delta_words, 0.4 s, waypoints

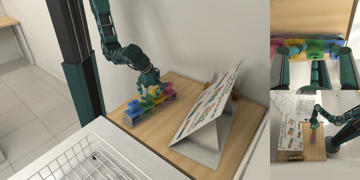R 37 533 677, -4 100 4, -98 -3 -18, 59, tips 0 -35 151, 29 17 150, -39 23 152. Base. Camera 1549, -3 59 81, 100 5 0

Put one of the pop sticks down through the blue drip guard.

R right 12 up 28 away 7 tipaway 0 close 16t500508501i495497502m510494500 B500500500
